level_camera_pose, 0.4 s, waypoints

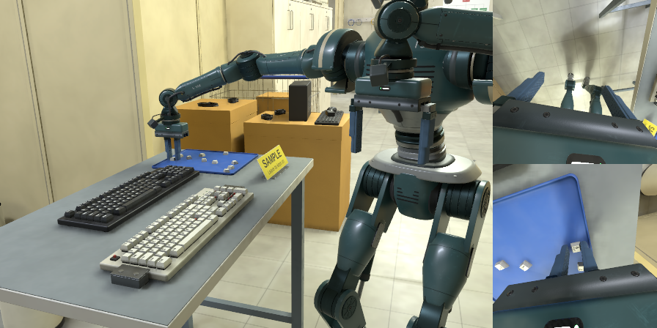R -270 400 1522, 0 100 0, -92 0 39, 23. L 233 191 725, 0 100 0, -72 0 70, 110. Base. Camera 419, -1 28 96, 100 3 0
R433600631500600500408500539023 L558548431500600500428500570110 B500500500

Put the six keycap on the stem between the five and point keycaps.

R432601631500600500407500538023
